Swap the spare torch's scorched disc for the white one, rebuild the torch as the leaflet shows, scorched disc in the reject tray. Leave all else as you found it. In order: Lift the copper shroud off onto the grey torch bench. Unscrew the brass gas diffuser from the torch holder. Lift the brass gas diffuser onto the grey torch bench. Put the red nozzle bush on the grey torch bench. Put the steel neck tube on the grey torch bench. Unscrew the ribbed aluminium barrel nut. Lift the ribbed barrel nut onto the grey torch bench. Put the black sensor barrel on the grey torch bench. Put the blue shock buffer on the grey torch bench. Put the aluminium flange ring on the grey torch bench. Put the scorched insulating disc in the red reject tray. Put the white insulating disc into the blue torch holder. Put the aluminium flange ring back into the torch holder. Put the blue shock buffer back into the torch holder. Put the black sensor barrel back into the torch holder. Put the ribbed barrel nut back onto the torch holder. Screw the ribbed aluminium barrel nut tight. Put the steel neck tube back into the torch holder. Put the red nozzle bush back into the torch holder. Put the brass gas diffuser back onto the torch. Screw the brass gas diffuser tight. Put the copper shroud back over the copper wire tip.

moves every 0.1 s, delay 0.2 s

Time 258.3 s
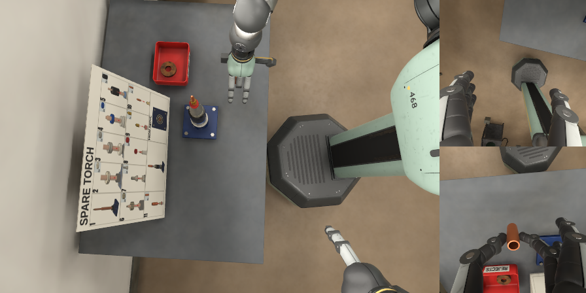C582 R512685332500600499495499400019t500481645i523578645m500517646r477578645e548587391 L560633206501600500491500600126t500576645i523426647m500426647r477426647e610559151

R484452483e499463475
R484452484e500464473
R484451484e501468473
R484452483e503467470
R483452483e503469468
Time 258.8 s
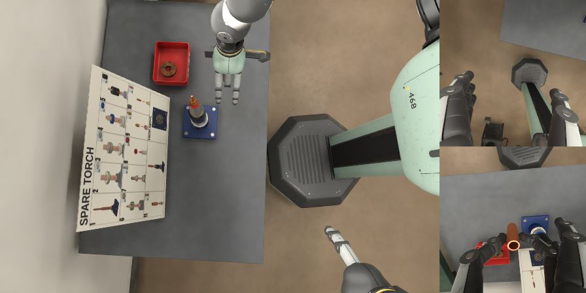C582 R504661323500600499495499400019t500481645i523578645m500517646r477577645e548568378 L560633205501600500491500600126t500576645i523426647m500426647r477426647e610559151

R483453482e504471464
R480457479e502474457
R476462476e498481452
R472475472
R472490472
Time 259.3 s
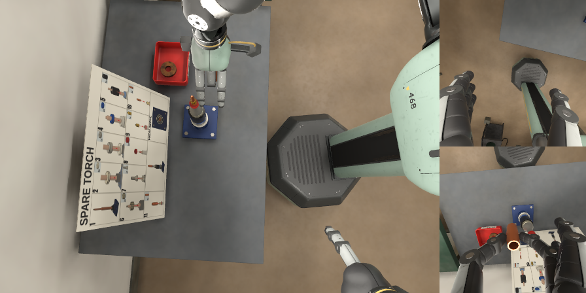C582 R493637313500600499495499400019t500481645i523578645m500517646r477577645e551553358 L560633205501600500491500600126t500576645i523426647m500426647r477426647e610559151

R481502481
R490507491
R497505498
R501501502
hold
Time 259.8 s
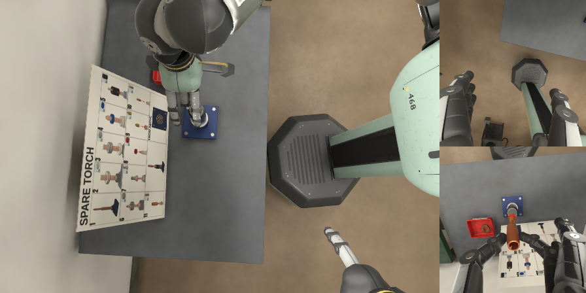C582 R482634302500600500495500400019t500481645i523578645m500517646r477577645e546555344 L560633205501600500491500600126t500576645i523426647m500426647r477426647e610559151

hold
hold
hold
hold
R502499501
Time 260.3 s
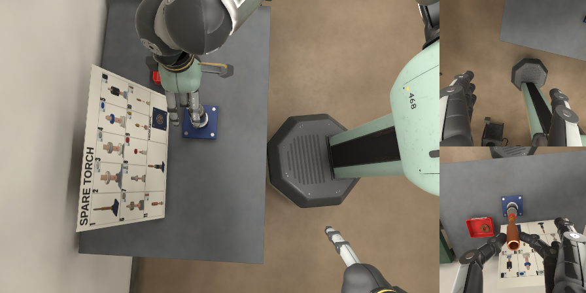C582 R482634302500600500495500400019t500481645i523578645m500517646r477577645e546555344 L560633205501600500491500600126t500576645i523426647m500426647r477426647e610559151

hold
hold
hold
R502499502
hold
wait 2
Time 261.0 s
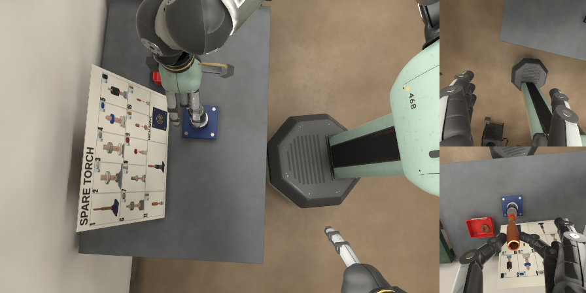C582 R483634302500600500495500400019t500481645i523578645m500517646r477577645e546555344 L560633205501600500491500600126t500576645i523426647m500426647r477426647e610559151

R502504502t500512496i500502499m500483493r500502499
R502509502t500516493m500476489
R502512502i500501499r500501500
R502513501t500516493i500499500m500475489
R502517501
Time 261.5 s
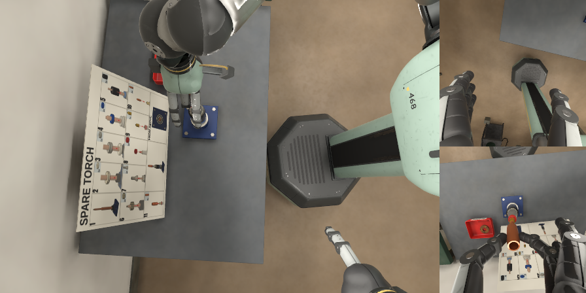C582 R483638302500600500495500400017t500482644i523579645m500517646r477579644e545557346 L560633205501600500491500600126t500576645i523426647m500426647r477426647e610559151

R501521501
R501520501
R501518501500500500500
R501513501
R502509501
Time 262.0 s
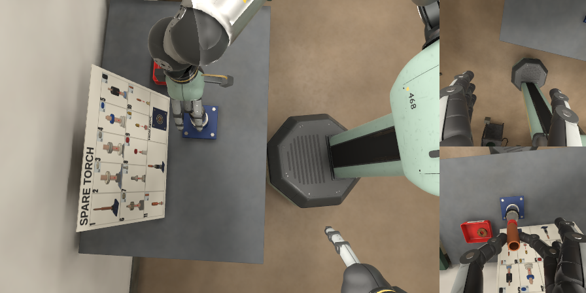C582 R483649302500600500495500400017t500482644i523578645m500517646r477579645e542562348 L560633205501600500491500600126t500576645i523426647m500426647r477426647e610559151

R502504501
hold
R501502501
hold
hold
R501499501
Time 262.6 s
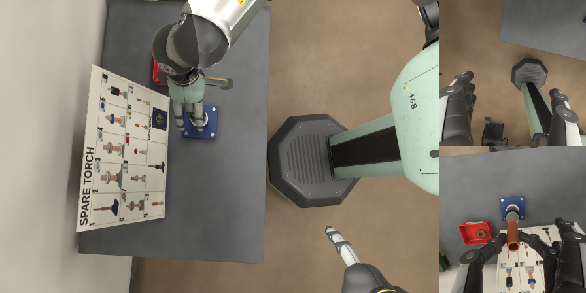C582 R483651302500600500495500400017t500482644i523578645m500516646r477579645e541563349 L560633205501600500491500600126t500576645i523426647m500426647r477426647e610559151

R501497501
R501497501e501497495
hold
hold
hold
hold
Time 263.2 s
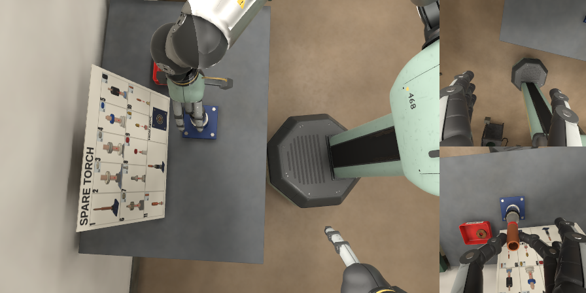C582 R483650302500600500495500400017t500482644i523578645m500516646r477579645e542562348 L560633205501600500491500600126t500576645i523426647m500426647r477426647e610559151

R501499500t500508497m500487495
Rt500501500m500499500
R501499501t500499500m500501500
hold
R501500501m500501500
R502499500t500500499m500501500
R507497500t500496499i500502499m500505500r500502499
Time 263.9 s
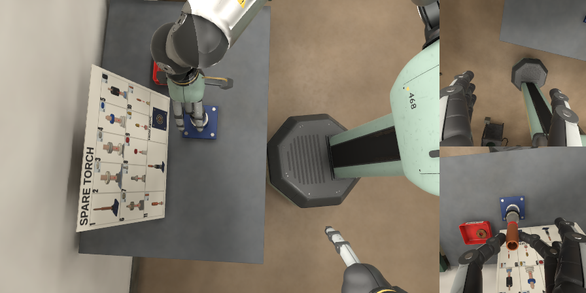C582 R483650302500600500495500400022t500479645i523578645m500518646r477579645e542562348 L560633205501600500491500600126t500576645i523426647m500426647r477426647e610559151

R513493501t500494499i500512494m500506500r500512493
R525487503i500514492r500514492
R536482505t500497500i500514492r500514492
R543481511t500499501i500513491r500511492
R545482516i500510492r500510492e520486530
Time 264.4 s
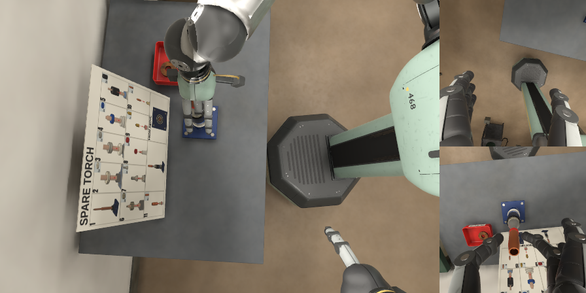C582 R493645303500600500495500400033t500474644i523591638m500524646r477591638e546558356 L560633205501600500491500600126t500576645i523426647m500426647r477426647e610559151

R545483517i500508494r500508494e525482527
R546483517e529481525
R544484517i500503498e527487525
R539486516
R529490512
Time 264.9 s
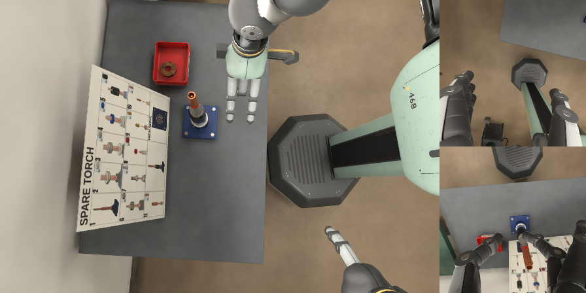C582 R517636312499600500495499400033t500474645i523602629m500524646r477602629e560550373 L560633205501600500491500600126t500576645i523426647m500426647r477426647e610559151

R518494507501501499500
R508497503
hold
hold
hold
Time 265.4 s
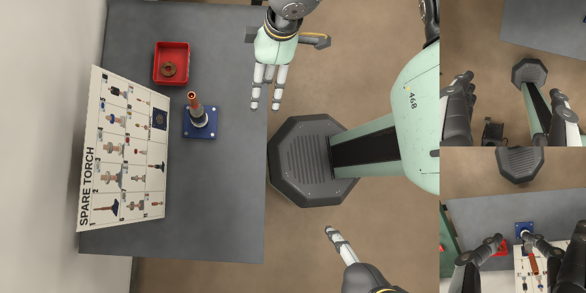C582 R526633315500600500494500400033t500474645i523602629m500524646r477602630e565549378 L560633205501600500491500600126t500576645i523426647m500426647r477426647e610559151

hold
hold
hold
hold
hold
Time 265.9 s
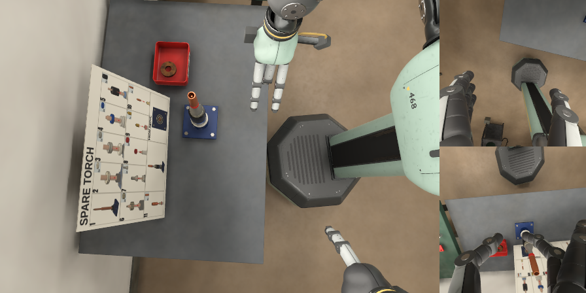C582 R526633315500600500494500400033t500474645i523602629m500524646r477602630e565549378 L560633205501600500491500600126t500576645i523426647m500426647r477426647e610559151

hold
hold
hold
hold
hold
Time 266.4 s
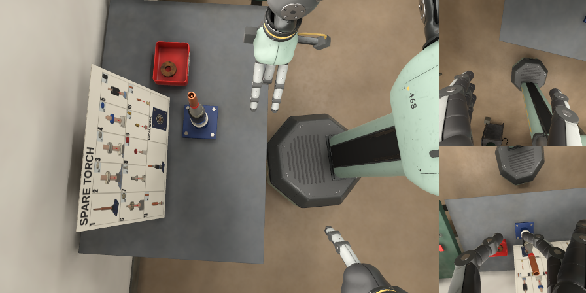C582 R526633315500600500494500400033t500474645i523602629m500524646r477602630e565549378 L560633205501600500491500600126t500576645i523426647m500426647r477426647e610559151

done
